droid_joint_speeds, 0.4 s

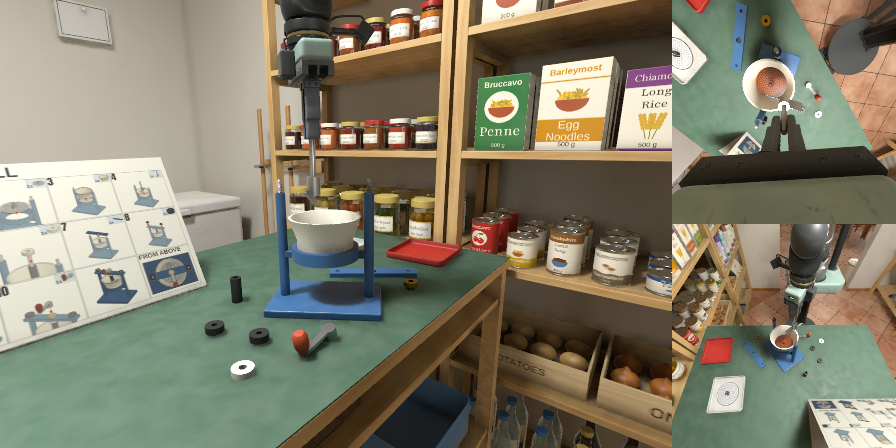R joints 27 29 10 76 -5 76 -75, 578 -199 307, 0 0 -100, -85 53 0, 9. Torso joints 578. Base. Camera 166 212 292, 65 -73 -22, -75 -66 -2

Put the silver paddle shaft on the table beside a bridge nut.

[-0.31, 0.13, 0.05, 0.05, -0.05, -0.17, 0.34, 1.00, 0.000, 0.000, 0.000, 0.000]
